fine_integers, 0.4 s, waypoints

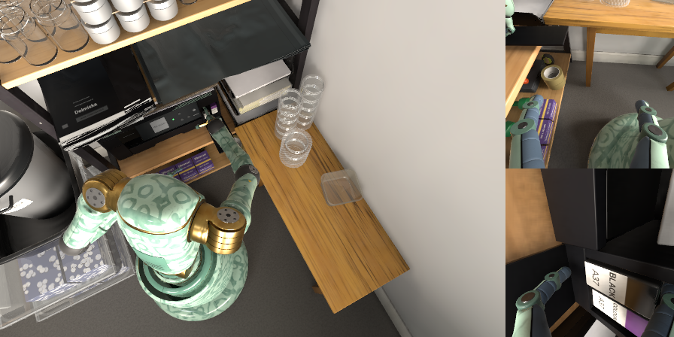R 575 120 47, 54 53 -66, 47 46 76, 79, tips 0 -24 97, 0 66 86. L 273 88 82, 58 -58 -58, -71 -71 0, 83, tips 0 50 96, 0 -49 97. Camera 16 -274 1131, 34 12 -93, 32 -95 0
57491,11982,4727,10089,23960,10941,7850,0,-2355,9671,0,6586,8609,27312,8763,8196,23245,-9672,12018,8320,0,4966,9636,0,-4935,9670

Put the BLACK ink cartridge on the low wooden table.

56357,11032,4622,10547,23714,10787,6067,0,-2347,9673,0,4986,9409,27315,8753,8195,23251,-9681,12017,8320,0,4966,9636,0,-4936,9669
